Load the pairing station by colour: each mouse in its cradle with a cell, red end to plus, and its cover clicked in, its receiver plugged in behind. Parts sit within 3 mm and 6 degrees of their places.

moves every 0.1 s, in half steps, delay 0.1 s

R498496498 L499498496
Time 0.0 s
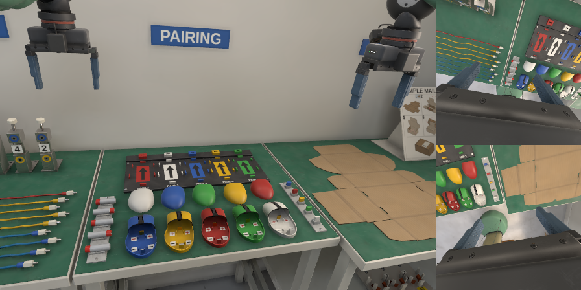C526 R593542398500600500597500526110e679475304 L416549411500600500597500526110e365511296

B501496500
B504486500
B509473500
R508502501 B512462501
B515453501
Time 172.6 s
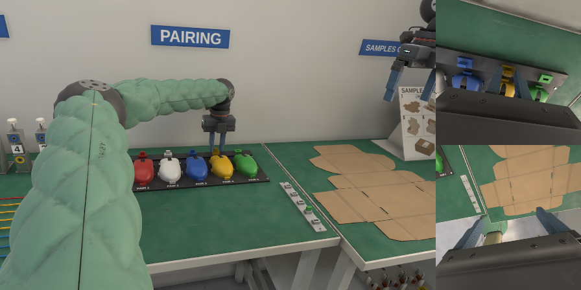C526 R624542418500600500597500526110e709475324 L508616472500600499597500523025e448543361

L497474495e517498507
L493476495e514498504
L485484494e510500503
L479496493
L477502492
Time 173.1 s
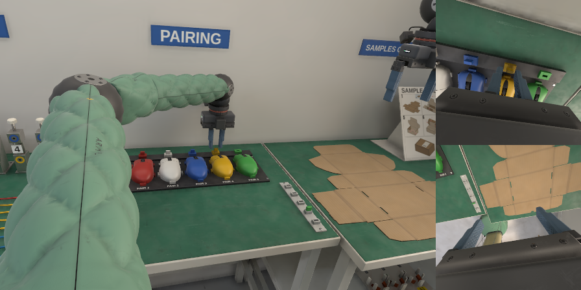C526 R624542418500600500597500526110e709475324 L507612471500600499597500523025e446541360

L485512494
L492518497
L498524498
L498532498
L498532498
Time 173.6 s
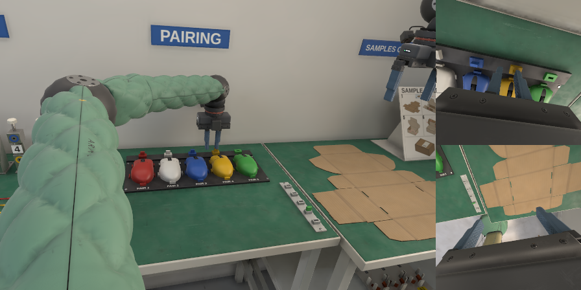C526 R624542417500600500597500526110e709475324 L504613471501600499597500523025e444542360

L498528498
L498516498
L499502496
L499500496
hold
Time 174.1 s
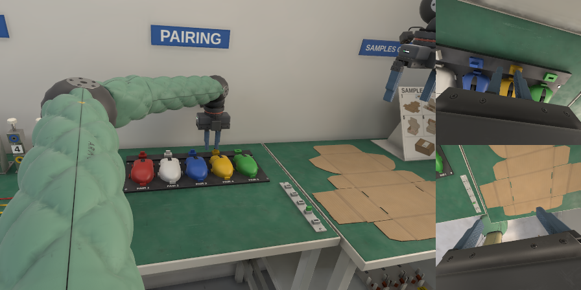C526 R624543418500600500597500526110e709475324 L504613471501600499597499523025e444543360

hold
hold
hold
hold
L508488487
L522474473e508490501
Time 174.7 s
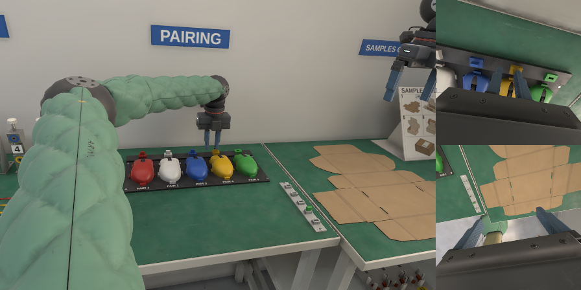C526 R624542418500600500597500526110e709475324 L504613471500600499597500523025e444542360

L549470445e500478498
L573474418
L590486402
L592494399e502494500
L592498401500500500500e510492503
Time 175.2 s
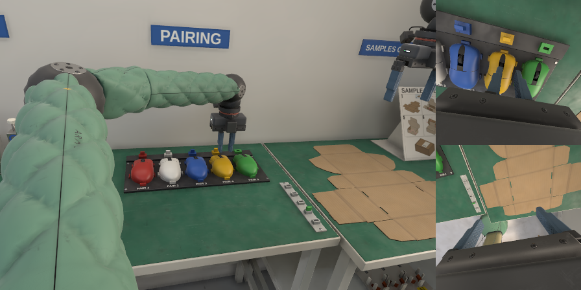C526 R624542418500600500597500526110e709475323 L518608456500600499597500523025e440536357

L592498399e515492506
L592498399e521496509
L594498397e523498510
L592496401e530498513
L594496397e538496516
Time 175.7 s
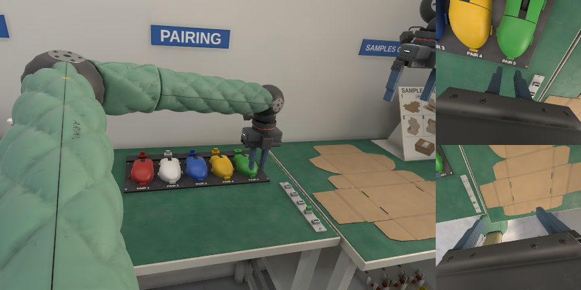C526 R624542418500600500597500526110e709475324 L541609431499600500597501523025e441531357

L592498399e542496516
L592500403500500498500e550498520
L582506409
L570510422
L549518445
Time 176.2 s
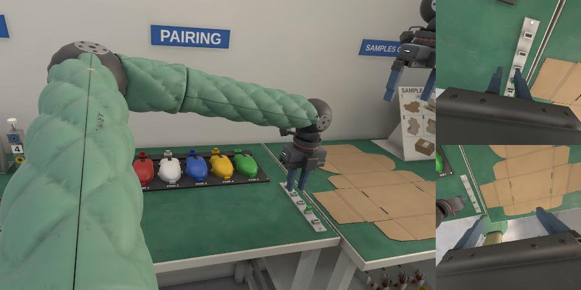C526 R624542418500600500597500526110e709475324 L563609408500600500597500523025e450528360

L525518469500500500500
L508512487
hold
L498498498
hold
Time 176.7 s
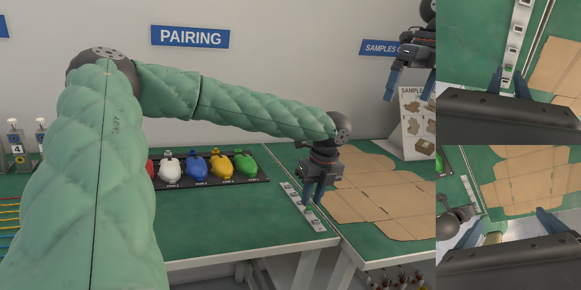C526 R624542418500600500597500526110e709475324 L572613399500600500597500523025e455530362

L500498498
L500508498
L500520498
L498524498
L498520500e509516505
hold
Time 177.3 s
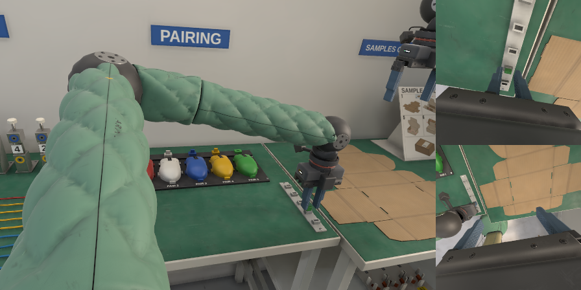C526 R624542418500600500597500526110e709475324 L573617399500600500597500523025e455532362

hold
hold
L498498498500500500475
L498498498
hold
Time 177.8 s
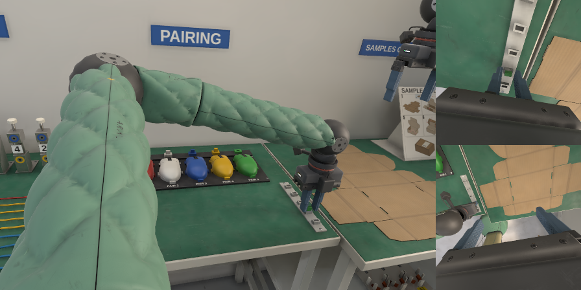C526 R624542418500600500597500526110e709475324 L572618399500600500597500523025e455532363

hold
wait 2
L498486498
L498464498
L492446511
L478438537
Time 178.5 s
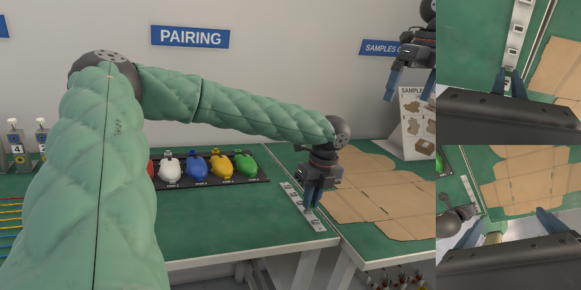C526 R624542418500600500597500526110e709475324 L572614399500600500597500523014e455531362

L459448569498500500500e491488495
L443466599496500501500
L434486615494500501500
L432496619494500501500e511532510
L432498617494500501500e519528511
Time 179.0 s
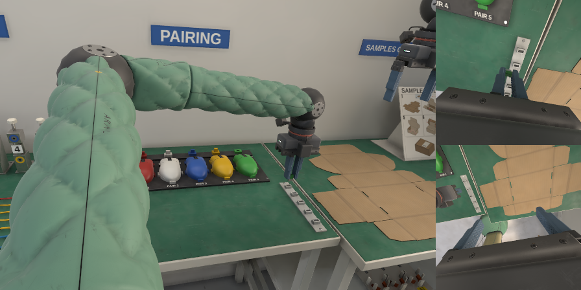C526 R624542418500600500597500526110e709475324 L560606421500600496597501523014e452529361

L432496617493500503500e532528515
L431496621493500503500e542532516
L432498619494500501500e554534520
L432498619494500501500e569538525
L432498619496500501500e585538527
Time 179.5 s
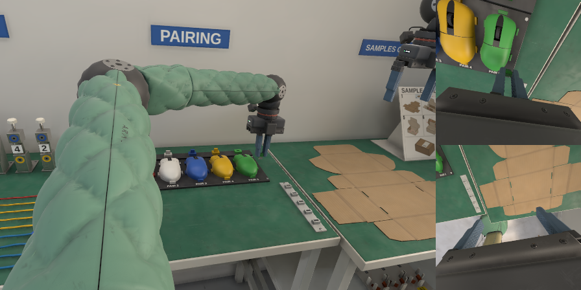C526 R624542418500600500597500526110e709475324 L543606452499599488597504523014e458535364

L437506610495500503500e601544525
L443516599e613550527
L462524567500500502500
L479528533
L491522509
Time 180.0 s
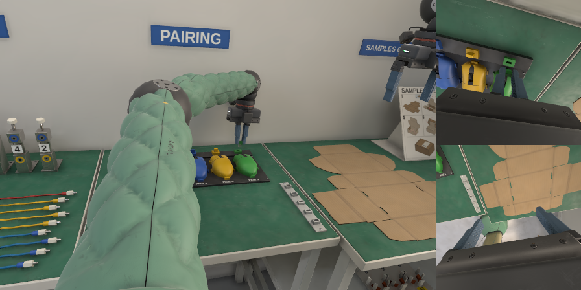C526 R624542418500600500597500526110e709475324 L529610476498599484597506523014e476543369

hold
hold
hold
hold
hold
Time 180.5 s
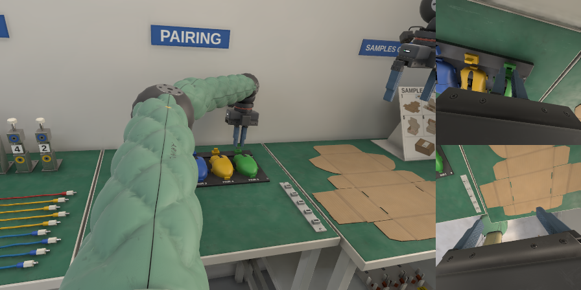C526 R624542418500600500597500526110e709475324 L529612477497599485597506523014e478545369

L501502496498500500500
L501506496
L499506496498500500500
L499504496
L500500498
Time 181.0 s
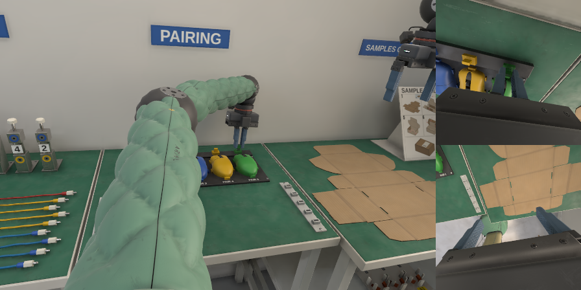C526 R624542418500600500597500526110e709475324 L529614477497599484597506523014e479546369

L502500500502500500500
L502500498512500498500
L501500496523500495500
L499504496525500494500
L497506495517500496500
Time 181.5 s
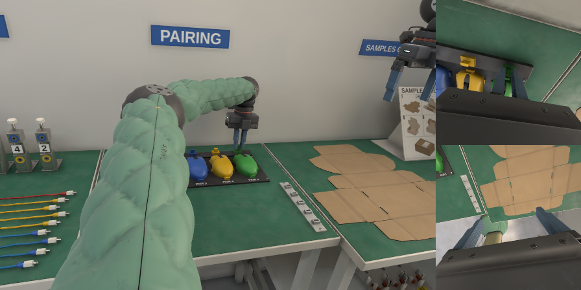C526 R624542418500600500597500526110e709475324 L529615477499600493597503523014e473545368

L501504496509500497500
L501500496
hold
hold
L501498496500500500511
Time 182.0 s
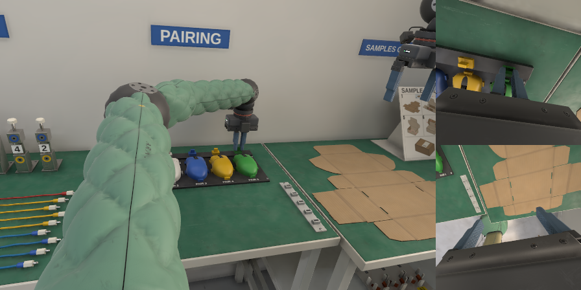C526 R624542418500600500597500526110e709475324 L529616477500600499597500523014e467545367

hold
hold
hold
L498494498
L498484498
L499474496
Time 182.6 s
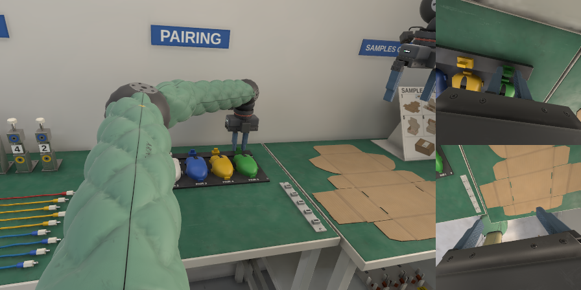C526 R624542418500600500597500526110e709475324 L529616477500600499597501523025e467545367

L491474495e518498505
L485484492e512500504
L479492493
L477502492
L483512493
